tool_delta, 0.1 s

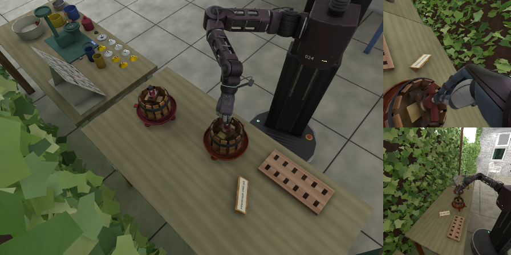R 90 846 592, -1 100 -1, -26 -1 -97, 0, tips 11 33 104, 19 44 105, 5 45 103, -8 35 52, -18 33 47. Base. Camera 1082, -5 83 55, 100 7 0

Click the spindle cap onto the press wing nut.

R500499501502500500501t502499499i500506500m500507502r500500500l500500500 B500500500
